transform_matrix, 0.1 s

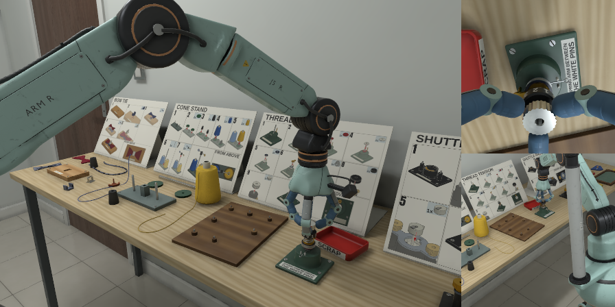R 576 -163 89, 0 0 -100, -86 52 0, 27, tips 0 -21 133, 19 11 133, -19 11 133. Camera 20 -565 459, 62 74 -28, 76 -65 -2
matrix: -0.516 -0.857 -0.005 0.576 -0.857 0.516 -0.004 -0.163 0.006 0.002 -1.000 0.089; gripper: 0.027; thumb: 0.000 -0.021 0.133; index: 0.019 0.011 0.133; middle: -0.019 0.011 0.133

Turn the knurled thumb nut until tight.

matrix: -0.502 -0.865 -0.004 0.576 -0.865 0.502 -0.004 -0.163 0.006 0.001 -1.000 0.089; gripper: 0.020; thumb: 0.000 -0.018 0.133; index: 0.015 0.008 0.133; middle: -0.015 0.008 0.133
